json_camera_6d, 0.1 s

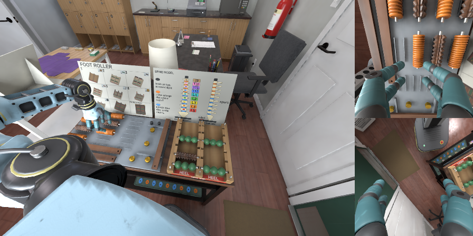R 397 205 202, 0 66 75, -74 -51 44, 112, tips 19 -66 131, 19 66 131, -19 66 131, -19 -66 131. L -374 37 633, 0 66 75, 16 -74 66, 35, tips 19 26 131, 19 -26 131, -19 -26 131, -19 26 132. Base. Head 33 49. Camera 602, 0 -66 -75
{"right": {"position": [0.397, 0.205, 0.202], "rotation": [-0.673, 0.557, -0.487, -0.740, -0.507, 0.442], "gripper": 0.112, "thumb": [0.019, -0.066, 0.131], "index": [0.019, 0.066, 0.131], "middle": [-0.019, 0.066, 0.131], "ring": [-0.019, -0.066, 0.131]}, "left": {"position": [-0.374, 0.037, 0.633], "rotation": [-0.987, -0.115, 0.109, 0.158, -0.738, 0.655], "gripper": 0.035, "thumb": [0.019, 0.026, 0.131], "index": [0.019, -0.026, 0.131], "middle": [-0.019, -0.026, 0.131], "ring": [-0.019, 0.026, 0.132]}, "base": [0.000, 0.000, 0.000], "head": [0.579, 0.850]}

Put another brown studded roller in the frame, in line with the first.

{"right": {"position": [0.397, 0.205, 0.202], "rotation": [-0.673, 0.557, -0.487, -0.740, -0.507, 0.443], "gripper": 0.112, "thumb": [0.019, -0.066, 0.131], "index": [0.019, 0.066, 0.131], "middle": [-0.019, 0.066, 0.131], "ring": [-0.019, -0.066, 0.131]}, "left": {"position": [-0.442, 0.024, 0.644], "rotation": [-0.988, -0.121, 0.101, 0.157, -0.741, 0.653], "gripper": 0.035, "thumb": [0.019, 0.025, 0.131], "index": [0.019, -0.026, 0.131], "middle": [-0.019, -0.026, 0.131], "ring": [-0.019, 0.026, 0.132]}, "base": [0.000, 0.000, 0.000], "head": [0.579, 0.850]}
